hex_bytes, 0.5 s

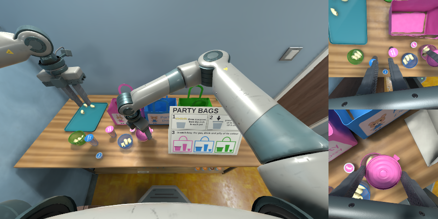R -117 560 315, 9 99 9, 77 -1 -64, 91. L -379 371 364, 1 100 0, 99 -1 15, 26. Base. Head 0 49. Camera 659, 0 75 66, 100 0 0

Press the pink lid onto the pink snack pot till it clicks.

80678B92680981A8005EB7FD8057FD800800800CB9800800800800800
